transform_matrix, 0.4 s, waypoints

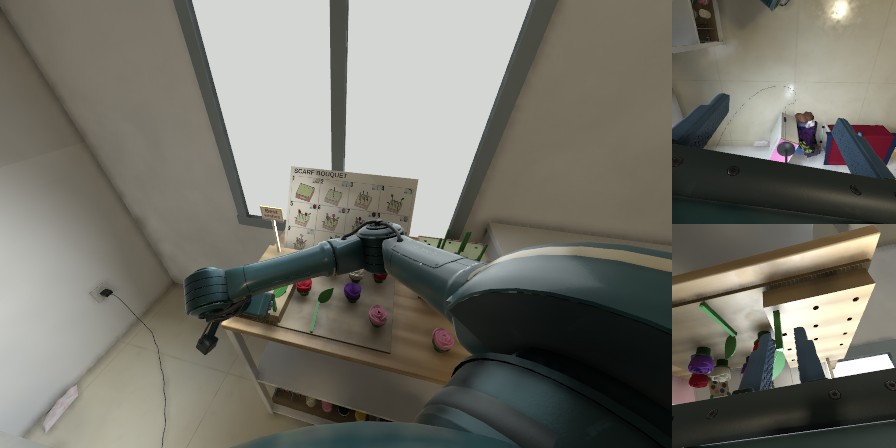R 471 -101 110, 33 -38 -86, 75 66 0, 23. L 268 337 359, 0 -1 -100, -48 88 -1, 110. Base. Head -36 37. Camera 100 -50 596, 65 -46 -60, -58 -81 0
right matrix: -0.572 0.749 0.335 0.471 0.647 0.663 -0.377 -0.101 -0.504 0.001 -0.864 0.110; gripper: 0.023
left matrix: -0.880 -0.475 -0.003 0.268 -0.475 0.880 -0.008 0.337 0.006 -0.005 -1.000 0.359; gripper: 0.110
base: 0.000 0.000 0.000
head: -0.621 0.647

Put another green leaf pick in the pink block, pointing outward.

right matrix: -0.566 0.754 0.332 0.475 0.664 0.656 -0.358 -0.120 -0.488 0.018 -0.873 0.092
